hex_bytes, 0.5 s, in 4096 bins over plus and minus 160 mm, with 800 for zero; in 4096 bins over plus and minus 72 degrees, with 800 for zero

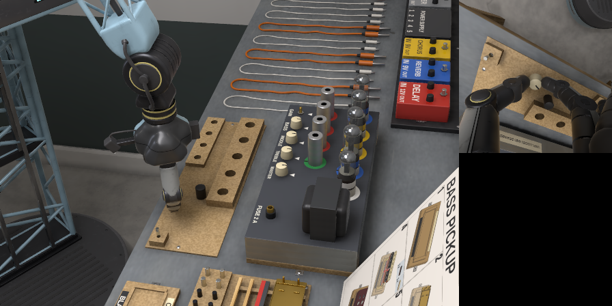R -163 833 1009, 0 100 0, -19 0 98, 16, tips 0 -21 175, 30 118 162, 0 19 178, -30 118 163. Camera 867, -4 59 80, 100 7 0

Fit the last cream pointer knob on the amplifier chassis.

3FCA705B17FD8009CBFEA80080080080076086B80080080080076A863
